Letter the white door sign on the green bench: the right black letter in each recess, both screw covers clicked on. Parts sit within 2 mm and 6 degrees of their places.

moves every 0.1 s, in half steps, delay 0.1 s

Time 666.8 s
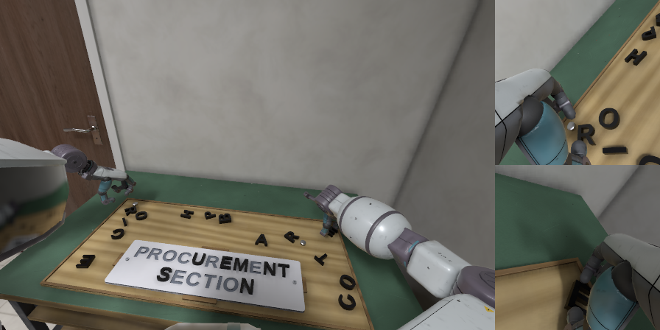C527 R598667432500600500581500559024t524527634i525588636m509554592e609592306 L376641442500600500445500416023t524472634i525412635m509446593e299583325

Rt500502500
Rt500501499
Rt500503498i500496498m500500497
Rt500505498i500494498m500499496
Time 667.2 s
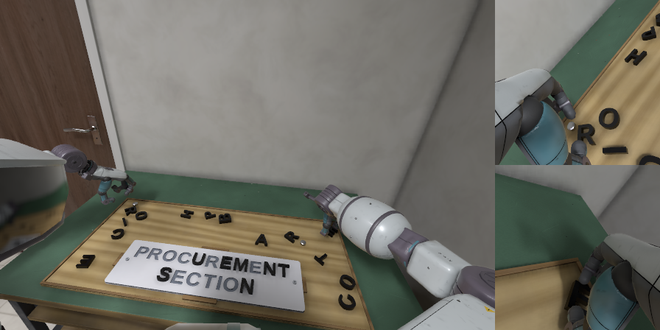C527 R598667432500600500581500559023t524527634i525587635m509554592e609592306 L376641442500600500445500416023t524472634i525412635m509446593e299583325

Rm500500496
Rt500506498i501493498m500500496
Rm500500496
Rm500500496
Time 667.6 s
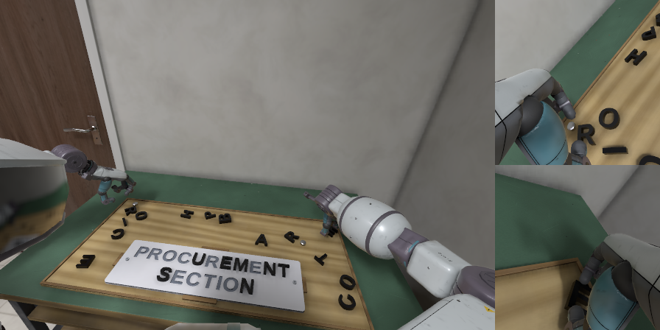C527 R598667432500600500581500559023t524527634i525588635m509554586e609592306 L376641442500600500445500416023t524472634i525412635m509446593e299583325

hold
R500498500m500500496
R500488500
R496474499500498500500m500500497
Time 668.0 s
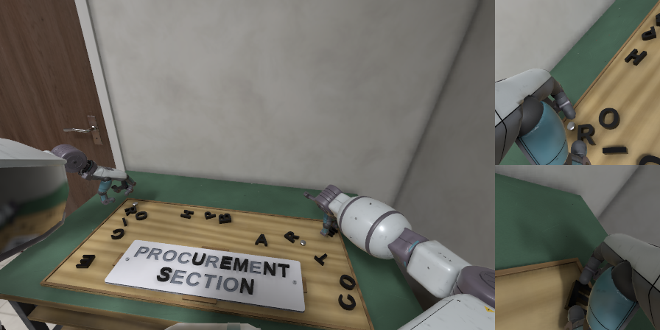C527 R598667432500600500581500559023t524528634i525588636m509554582e609592306 L376641442500600500445500416023t524472634i525412635m509446593e299583325

R484468491500494500500m500501498e507482492
R464468479500490500500
R438468463500484500500m500502498
R411474449500476500500
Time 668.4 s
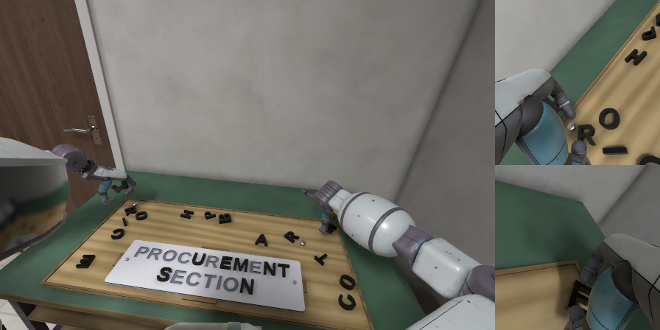C527 R591660428500600500576500565024t524528633i525588636m509555579e611589302 L376641442500600500445500416023t524472634i525412635m509446593e299583325

R398482441500472500500
R393488438498470501500
R393492438498470501500e511486476
R391496439499470502500
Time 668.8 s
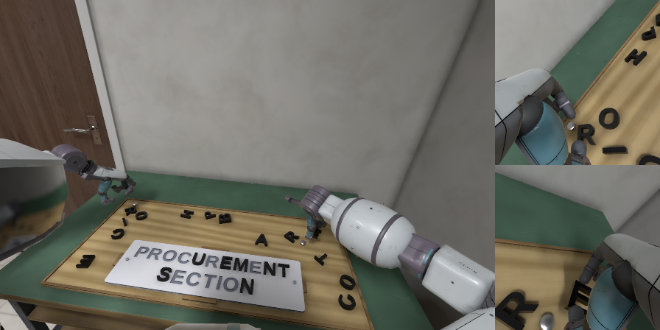C527 R572657417501600500563499578024t524528633i525588636m509556578e614588297 L376641441500600500445500416023t524472634i525412635m509446593e299583325

R393498439499470502500
R393500438498470501500
R391504437498470501500
R391506439499470502500
